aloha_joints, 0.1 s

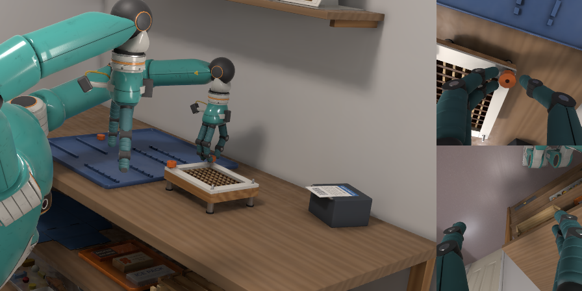R joints 67 143 2 108 -31 109 122, 292 -329 270, 0 0 -100, 0 100 0, 126, tips 0 -75 146, 12 74 147, -12 74 147. L joints 128 74 -77 76 -78 101 76, 599 303 86, 0 0 -100, 73 68 0, 30, tips 0 24 146, 12 -23 147, -12 -23 146. Torso joints 306. Base. Camera 177 -1576 637, 22 94 -26, 97 -20 11
[2.237, 1.286, -1.347, 1.333, -1.354, 1.770, 1.325, 0.24, 0.000, 0.024, 0.146, 0.012, -0.023, 0.147, -0.012, -0.023, 0.146, 1.171, 2.489, 0.036, 1.883, -0.549, 1.895, 2.126, 1.00, 0.000, -0.075, 0.146, 0.012, 0.074, 0.147, -0.012, 0.074, 0.147, 0.306, 0.000, 0.000, 0.000]

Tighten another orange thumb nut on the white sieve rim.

[2.244, 1.290, -1.357, 1.339, -1.349, 1.765, 1.789, 0.24, 0.000, 0.023, 0.146, 0.012, -0.023, 0.147, -0.012, -0.024, 0.147, 1.171, 2.489, 0.036, 1.883, -0.550, 1.895, 2.126, 1.00, 0.000, -0.075, 0.146, 0.012, 0.074, 0.147, -0.012, 0.074, 0.147, 0.306, 0.000, 0.000, 0.000]
